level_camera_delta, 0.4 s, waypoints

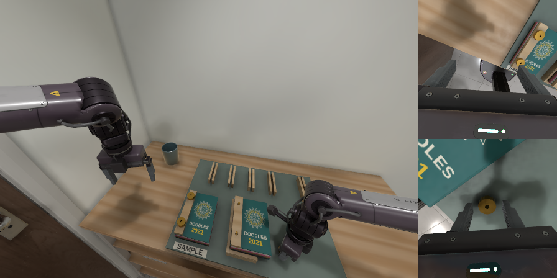R 265 622 193, 0 100 0, 65 0 76, 52. L -244 395 315, 0 100 0, 99 0 11, 110. Base. Camera 659, 0 60 80, 100 0 0

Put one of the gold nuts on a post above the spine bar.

R499508500500500500500 L500500500 B500500500
